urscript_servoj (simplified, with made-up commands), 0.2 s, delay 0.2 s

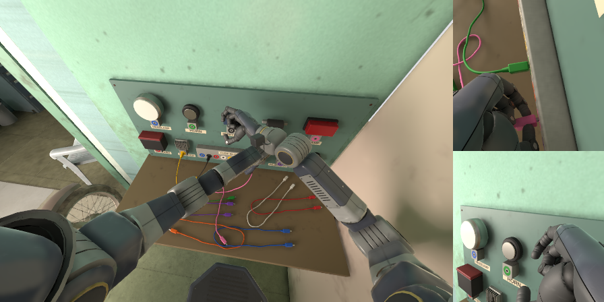R joints 32 48 -70 104 45 -34 42, 511 85 392, 15 78 -61, 81 26 53, 25, tips 16 19 106, 16 74 107, 6 44 74, -10 40 66, -22 39 60. L joints -19 51 -37 40 10 -79 159, 607 -50 92, 48 -43 -76, 17 -81 56, 2, tips 15 -34 107, 18 -57 109, 7 -45 63, -10 -43 55, -22 -42 51. Torso joints 740. Base. Camera 110 10 758, 64 10 -76, 15 -99 0
right: servoj([0.5614, 0.8330, -1.2167, 1.8197, 0.7777, -0.5940, 0.7256])
right: rq_move(188)
right: set_thumb([0.016, 0.019, 0.106])
right: set_index([0.016, 0.074, 0.107])
right: set_middle([0.006, 0.044, 0.074])
right: set_ring([-0.010, 0.040, 0.066])
right: set_little([-0.022, 0.039, 0.060])
left: servoj([-0.3319, 0.8847, -0.6399, 0.6994, 0.1775, -1.3727, 2.7804])
left: rq_move(249)
left: set_thumb([0.015, -0.034, 0.107])
left: set_index([0.018, -0.057, 0.109])
left: set_middle([0.007, -0.045, 0.063])
left: set_ring([-0.010, -0.043, 0.055])
left: set_little([-0.022, -0.042, 0.051])
set_torso([0.740])
set_base([0.000, 0.000, 0.0000])

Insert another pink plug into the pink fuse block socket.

right: set_thumb([0.017, 0.019, 0.106])
right: set_little([-0.021, 0.039, 0.060])
left: servoj([-0.3325, 0.8920, -0.6371, 0.6901, 0.1756, -1.3664, 2.7752])
left: rq_move(255)
left: set_thumb([0.022, -0.062, 0.087])
left: set_index([0.026, -0.029, 0.082])
left: set_little([-0.021, -0.042, 0.051])
set_base([0.000, 0.000, -0.0002])
